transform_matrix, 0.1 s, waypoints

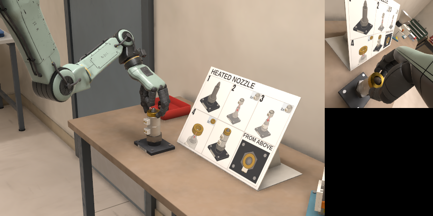R 584 -31 989, -1 0 -100, 7 -100 0, 41, tips 21 25 149, 31 86 150, 8 86 150, -13 52 67. Camera -535 -1095 1561, 69 63 -34, 67 -74 -1
matrix: 0.998 0.068 -0.006 0.584 0.068 -0.998 -0.001 -0.031 -0.006 0.001 -1.000 0.989; gripper: 0.041; thumb: 0.021 0.025 0.149; index: 0.031 0.086 0.150; middle: 0.008 0.086 0.150; ring: -0.013 0.052 0.067

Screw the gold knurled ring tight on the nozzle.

matrix: 0.952 0.307 0.000 0.583 0.307 -0.952 0.004 -0.031 0.001 -0.004 -1.000 0.989; gripper: 0.051; thumb: 0.020 0.019 0.149; index: 0.031 0.092 0.150; middle: 0.008 0.093 0.150; ring: -0.013 0.051 0.070
